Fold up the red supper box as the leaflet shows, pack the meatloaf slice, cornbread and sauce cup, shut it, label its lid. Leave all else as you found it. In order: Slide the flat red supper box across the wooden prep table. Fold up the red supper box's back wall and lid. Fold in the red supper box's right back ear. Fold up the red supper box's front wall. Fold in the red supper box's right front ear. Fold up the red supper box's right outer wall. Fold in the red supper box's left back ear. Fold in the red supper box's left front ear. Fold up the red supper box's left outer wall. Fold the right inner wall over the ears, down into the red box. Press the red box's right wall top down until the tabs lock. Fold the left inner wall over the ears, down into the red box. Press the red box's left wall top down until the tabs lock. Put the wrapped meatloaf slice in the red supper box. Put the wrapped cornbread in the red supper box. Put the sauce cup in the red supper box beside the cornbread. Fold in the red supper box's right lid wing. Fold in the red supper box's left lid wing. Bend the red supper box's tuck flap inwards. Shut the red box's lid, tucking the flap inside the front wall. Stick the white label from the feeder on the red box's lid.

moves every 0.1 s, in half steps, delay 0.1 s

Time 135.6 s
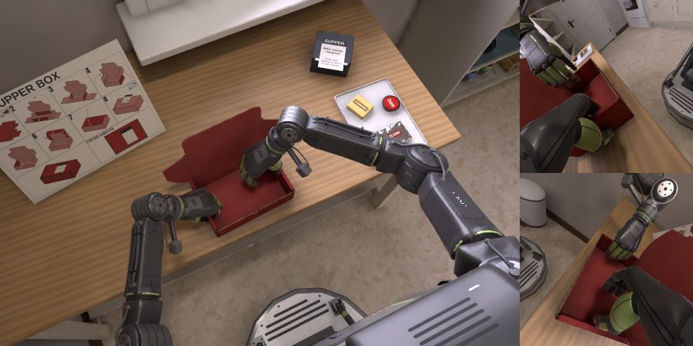C568 R509754353511599504409512461048t515516624i521579626m504579625r488580622l473581609e595706336 L469771329505600502409505459003t514461622i518442624m505443624r488443621l472443609e447719247

R509494504497496512500
hold
R501500498
Li502518493m500508496
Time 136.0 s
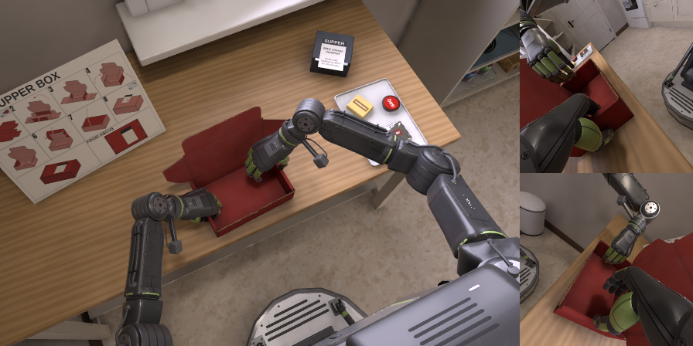C568 R510753354502600502409503458050t515514624i521580626m504579625r488580622l473581609e597707335 L469771329505600502409505459003t514461622i518442624m505443624r488443621l472443609e447719247

hold
hold
L503500495
hold
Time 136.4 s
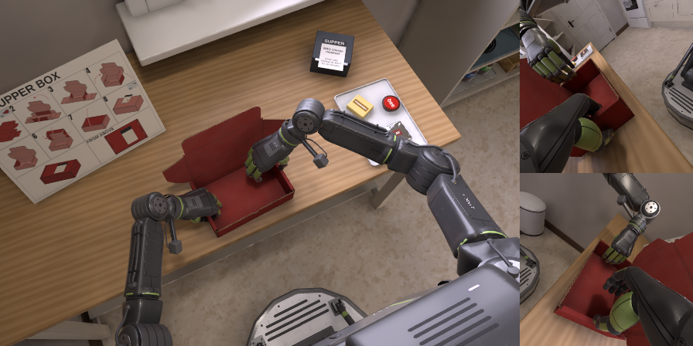C568 R510753354503600502409503458050t515514624i521580626m504579625r488580622l473581609e597707335 L469771329505600502409505459004t515461622i521442625m504443624r488443621l472443609e447719247

hold
Li499517493m500509495
hold
R501502498 Lt501484494i499511496m500506497
R503508499500502500500 Lt500496499i499503499m501501500r500501500
R504514497 Lt500501500i500498500m501498500r500498500l500498500
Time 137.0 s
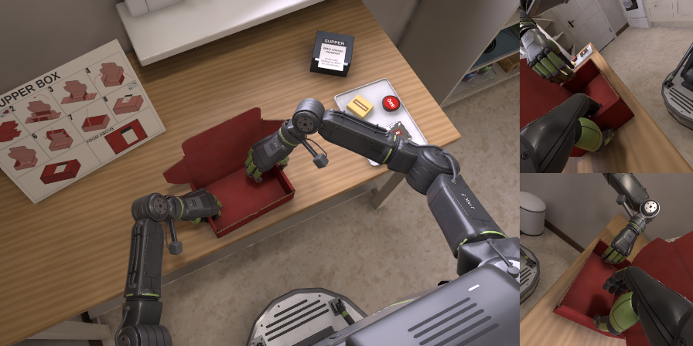C568 R510753354503600502409503458050t515514624i521580626m504579625r488580622l473581609e597707335 L469771328505600502409505459004t515461623i521442625m504443623r488443621l472443609e447719246

R504518497 Lt500503500i500496500m500496500r500496500l500496500
R504518497500502500500 Lt500507500i500493500m500493500r500496500l500491500
R503516499 Lt500522501i500483500m500479501r500481501l500483501
R503514499500502500500 L500494500t500532501i500473500m500475501r500474501l500471500
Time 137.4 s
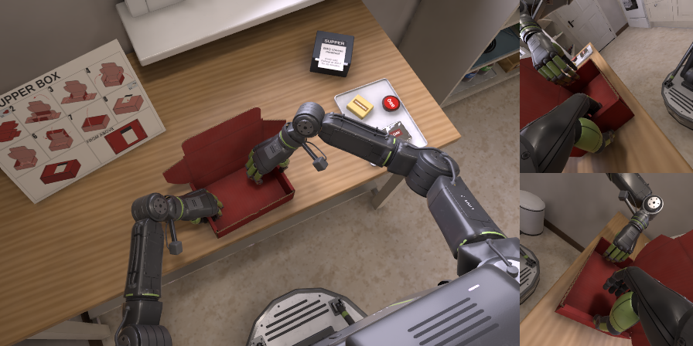C568 R511757354503600501408503460051t515513624i521580626m504579625r488580622l473581609e597709334 L469771328505600502409505459022t515470623i521433625m504433624r488436621l472434610e447719246

L498482504499500502500i500476500m500480501r500477501l499474498
L498468508m500486500r500486500l501484497
Rt500502500 L500460509498498504500r500491500l501495498
R505512498 L501448507497492507500t500502500
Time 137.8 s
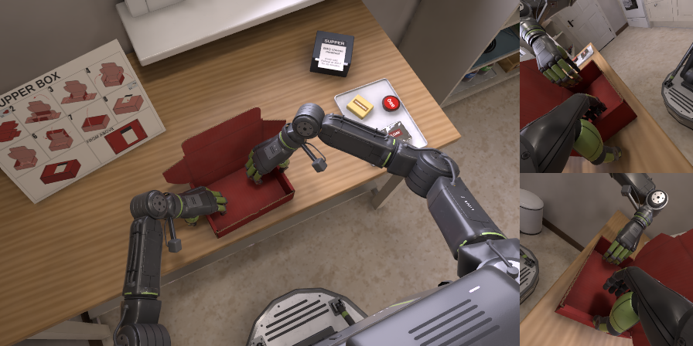C568 R510757354503600502408504460051t515513624i521580626m504579625r488580622l473581609e597709334 L469765330503600501409503458071t515496624i521410625m504410625r488412622l473410609e445717248

L505430504494484513500e478470505
L510430507490480517500
Rt500502501 L519462516485482522500
L527496522484484526500
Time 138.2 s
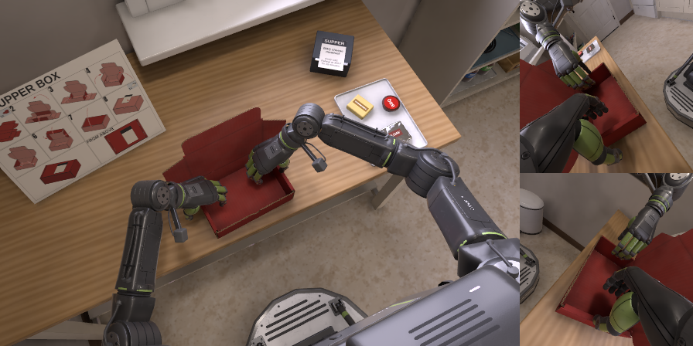C568 R511757354504600502408504460051t515514624i521580626m504579625r488580622l473581609e597708334 L470753331493600495415492448073t515497624i521410625m504409625r488409622l473410609e443711251

L529510527484486526500
L529514529482488525500
Rt500502500 L528516526482490525500
L525516523485490522500
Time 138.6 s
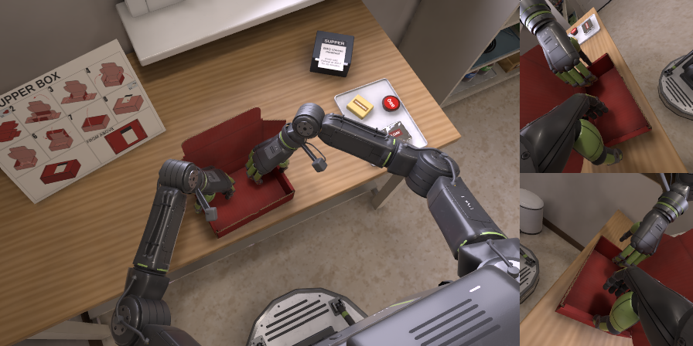C568 R511757354504600502408504460050t515514625i521580626m504579625r488580622l473581609e597708334 L475755336476595480424468443073t515497624i521410625m504409625r488409622l473410609e450709264

L514520513493494515500
L504522502
L499516497500500500500
hold
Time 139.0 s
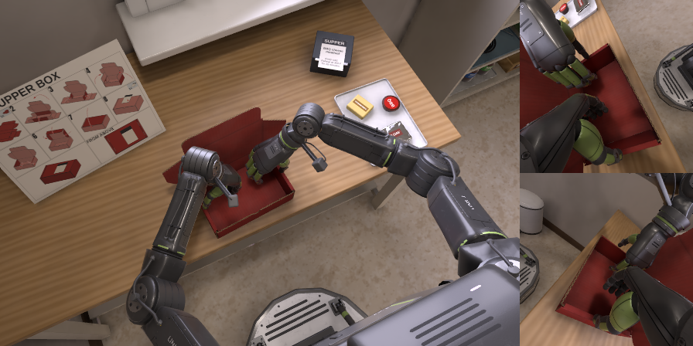C568 R511757354504600502408504460050t515514625i521580626m504579625r488580622l473581609e597708334 L477759338468591474430459442073t515497624i521410625m504409625r488409622l473410609e453709268

hold
L503504499
L504508497
L504510497
